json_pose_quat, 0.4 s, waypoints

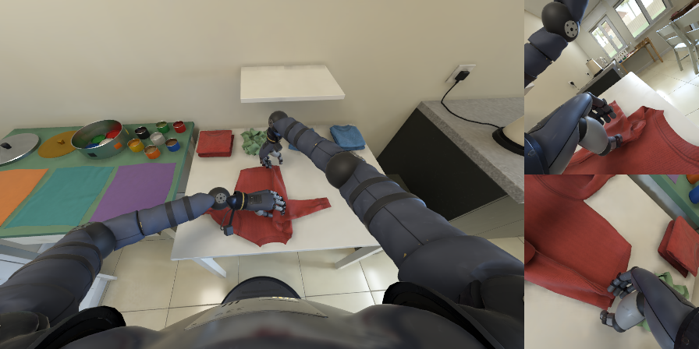R 638 -98 53, -4 -47 -88, 8 88 -47, 37, tips 15 21 124, 21 73 125, 4 73 125, -13 74 122, -27 76 109. L 395 -73 56, 2 -49 -87, -3 87 -49, 31, tips 15 -24 124, 21 -70 125, 4 -70 125, -12 -70 122, -28 -72 109. Base. Camera 124 -5 662, 60 -4 -80, -7 -100 0
{"right": {"position": [0.638, -0.098, 0.053], "rotation": [0.008, -0.042, -0.969, 0.242], "gripper": 0.037, "thumb": [0.015, 0.021, 0.124], "index": [0.021, 0.073, 0.125], "middle": [0.004, 0.073, 0.125], "ring": [-0.013, 0.074, 0.122], "little": [-0.027, 0.076, 0.109]}, "left": {"position": [0.395, -0.073, 0.056], "rotation": [0.004, -0.015, 0.967, -0.253], "gripper": 0.031, "thumb": [0.015, -0.024, 0.124], "index": [0.021, -0.070, 0.125], "middle": [0.004, -0.070, 0.125], "ring": [-0.012, -0.070, 0.122], "little": [-0.028, -0.072, 0.109]}, "base": [0.000, 0.000, 0.000]}

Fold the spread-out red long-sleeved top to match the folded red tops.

{"right": {"position": [0.632, -0.103, 0.083], "rotation": [0.014, -0.099, -0.974, 0.202]}, "left": {"position": [0.399, -0.061, 0.091], "rotation": [0.003, -0.017, 0.974, -0.226]}}
